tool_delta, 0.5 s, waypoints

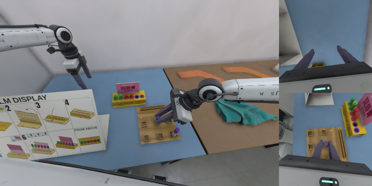R 93 437 219, -49 87 6, 12 0 99, 25. L -322 380 432, -1 100 1, -13 -1 99, 102. Base. Head 8 48. Camera 499, 0 74 67, 100 0 0

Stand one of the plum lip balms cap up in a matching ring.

R500500500500500500490 L500500500 B500500500 E499500
